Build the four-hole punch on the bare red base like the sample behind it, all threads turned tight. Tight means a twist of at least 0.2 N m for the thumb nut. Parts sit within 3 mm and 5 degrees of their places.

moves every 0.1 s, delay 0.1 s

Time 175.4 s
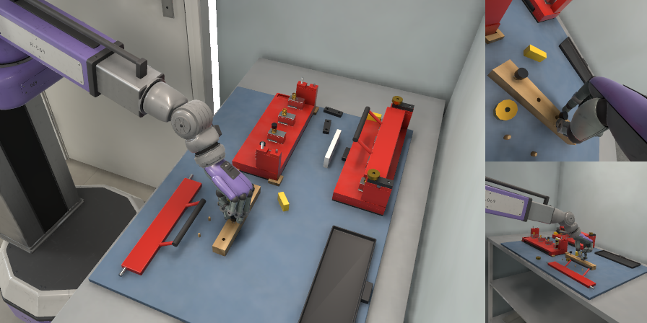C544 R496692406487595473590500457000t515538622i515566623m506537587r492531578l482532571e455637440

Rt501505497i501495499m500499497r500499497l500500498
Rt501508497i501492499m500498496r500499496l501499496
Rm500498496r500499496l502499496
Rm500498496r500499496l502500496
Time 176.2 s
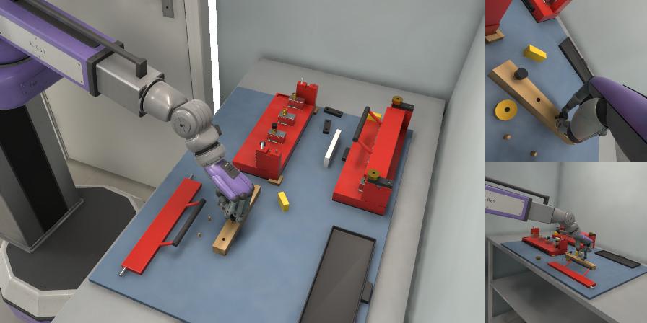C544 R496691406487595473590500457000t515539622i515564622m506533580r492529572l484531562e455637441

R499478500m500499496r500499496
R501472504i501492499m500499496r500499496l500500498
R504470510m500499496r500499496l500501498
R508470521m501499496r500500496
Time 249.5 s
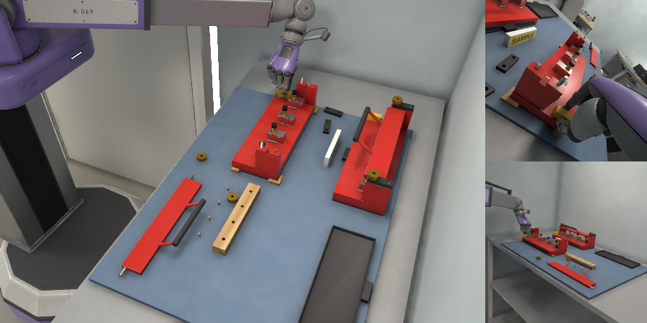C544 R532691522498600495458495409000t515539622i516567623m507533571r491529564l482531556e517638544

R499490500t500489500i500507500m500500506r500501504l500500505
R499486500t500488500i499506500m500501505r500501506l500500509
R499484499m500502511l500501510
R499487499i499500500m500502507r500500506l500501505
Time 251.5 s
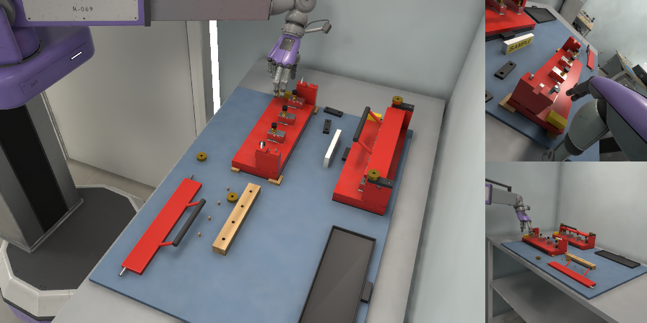C544 R532685522498600495458495409093t515491622i524603619m506601623r492531578l482532570e517633544

R492483485500495500500t500510500i500491502m500489500
R487476474500490500500t500511500i500490502m500489500
R481472464501486500500t500511500m500495500
R478472458501484499500t500510500i500492501m500495500
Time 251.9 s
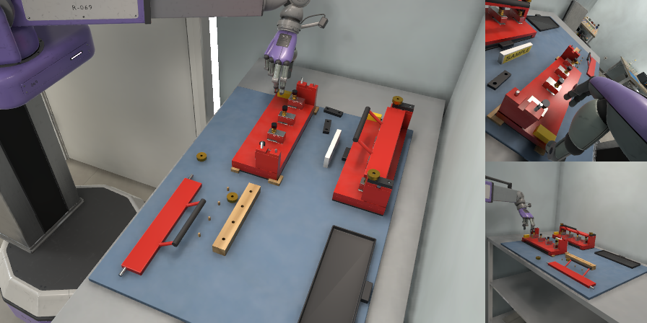C544 R529678515498600495467495406070t515504622i524592622m506586623r492531578l482532570e512628540

R477474454500483499500t500504500m500499500
R476478453500482500500t500506500i500490501m500494500r500499498l501500499
R475484450500481500500t500496500i500497500m500499500r500500499l500500501
R474491448500481500500t500498500i500499500l500500501
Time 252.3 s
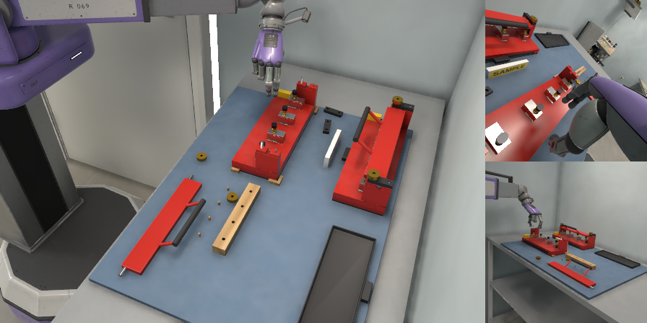C544 R520668496500600497491497400055t515512622i524582623m506582623r492531578l482532570e496619524

R474497447500480500500t500501500i500501500m500500499
R474499446500480500500t501517498i499493500m500492499r500499497l501500498
R473499446500480499500t500501500i500501500m500501500r499500500l500501500
R473499446500480499500t500498500i500502500m500503501
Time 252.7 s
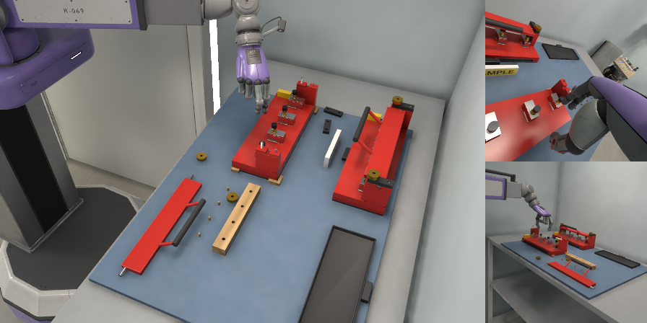C544 R510667474500600497520497402046t516518622i523579623m506579622r492531577l482532569e478617504

R474501448500480500500r500500501
R475505449500481500500l501500501
R478515454500483500500
R480526459500485500500
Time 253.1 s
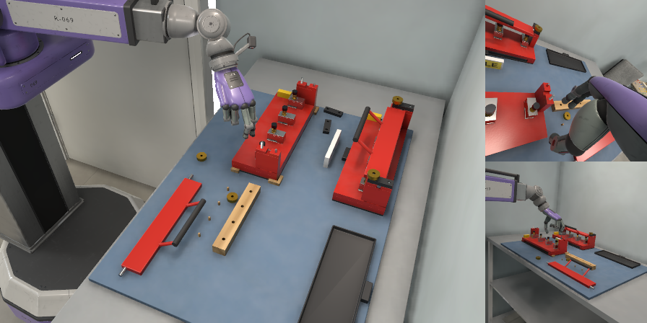C544 R500668453501600498546498411055t515513622i523583623m506583623r491531578l482532570e460617483

R483534466500487500500
R485537472500490500500
R490529481500493499500
R494519488500496499500
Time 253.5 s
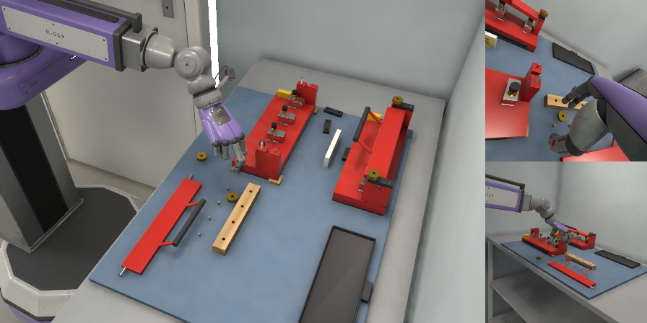C544 R494682440501600499561499421055t515512622i523583623m506583623r491531578l482532571e451627469

R496508494500498500500
R498503498
hold
hold
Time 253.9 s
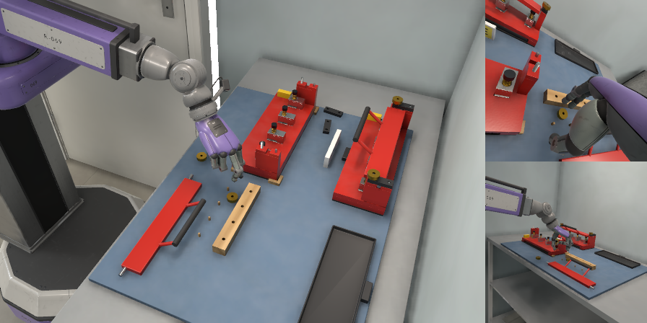C544 R493686438501600499563499422055t515512622i523583623m506583623r491531578l482532571e449631466

hold
B496500500
B483499500
B467498500
B457497500
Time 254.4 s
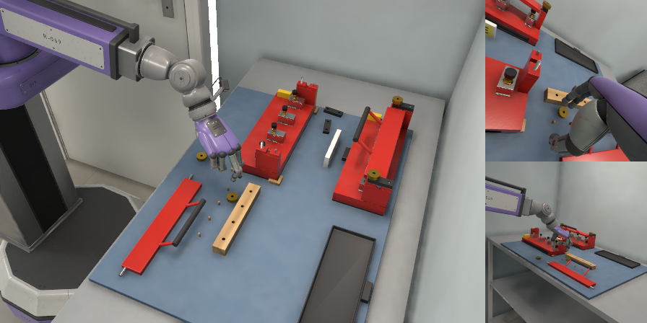C544 R491686439501600499563499422055t515512622i523583623m506583623r491531578l482532571e446631467

B459497500
B469498500
R502501498 B485499500
hold
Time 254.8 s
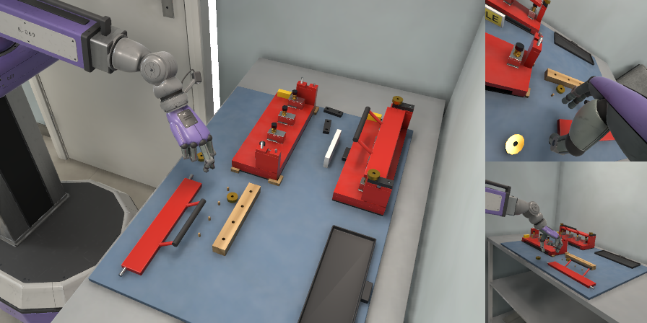C544 R475685446501600499563498422055t515512622i523583623m506583623r491531578l482532571e431631473

hold
hold
hold
hold
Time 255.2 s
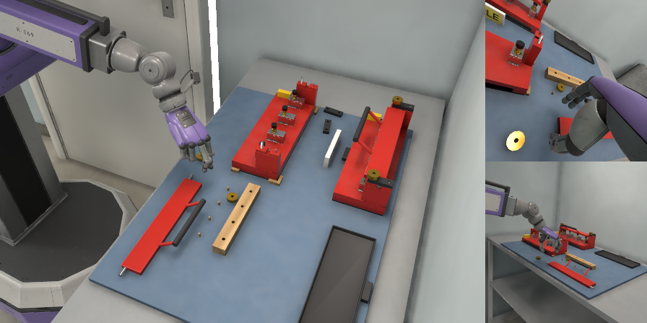C544 R475686445501600499563499422055t515512622i523583623m506583623r491531578l482532571e431631474

hold
hold
R496499494500498500500
R493499486500495500500
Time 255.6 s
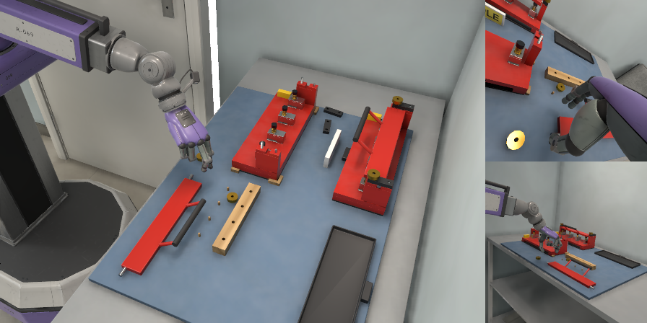C544 R475686445501600499563499422055t515512622i523583623m506583623r491531578l482532571e431631474

R487499474500490500500
R482500464500486500500
R478500457501484500500
R477500454501483500500
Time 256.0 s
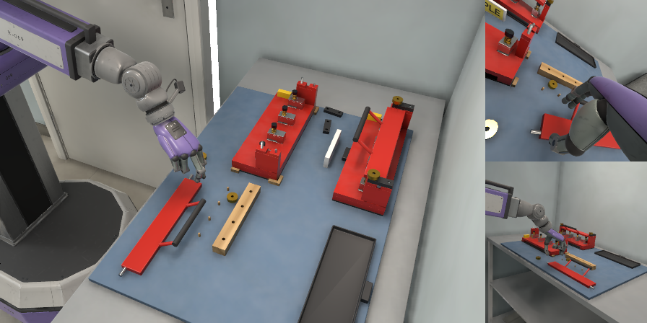C544 R469686434501600499574499433055t515512622i523583623m506583623r491531578l482532571e425631464

R478501454500483500500
R478504456499483500500
R481509464499486501500
R486512472500489501500
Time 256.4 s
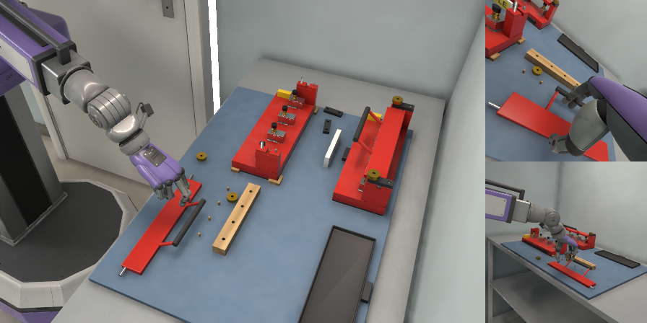C544 R461687416501600500588499452055t515512622i523583623m506583623r491531578l482532571e416632444

R492511483500493500500
R495508492
R498504498
hold
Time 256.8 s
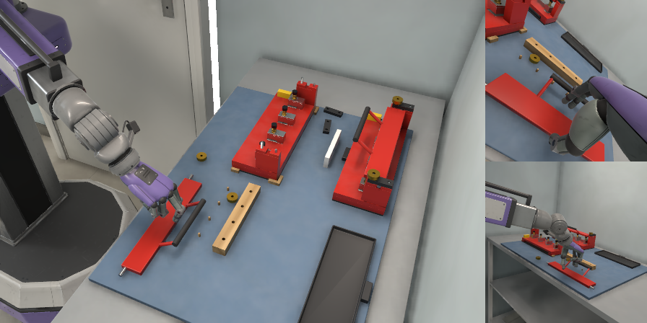C544 R458691410501600500592500460055t515512622i523583623m506583623r491531578l482532571e413636434

R499499500
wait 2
R500503499500499500500
R499507498
R499512497500499500500
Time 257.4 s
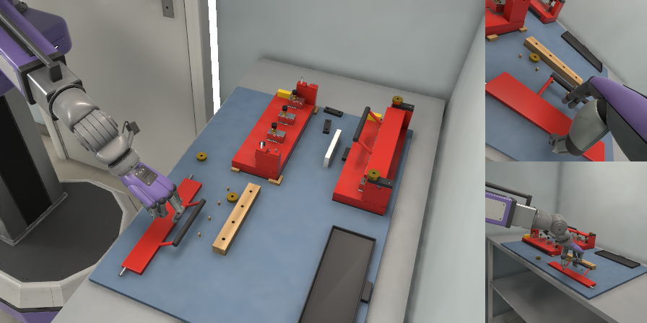C544 R458692409500600500592500460055t515512622i523583623m506583623r491531578l482532571e413636434

R499516497500499500500
R499514498
R499509499
R499504500
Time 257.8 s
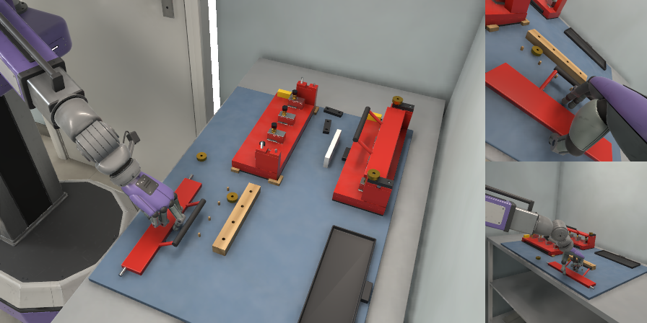C544 R458697408500600500592500461055t515512622i523583623m506583623r491531578l482532571e413641432

R500501500
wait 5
R500500500
hold
hold
hold
R500500501500499500500t500502500m500498500
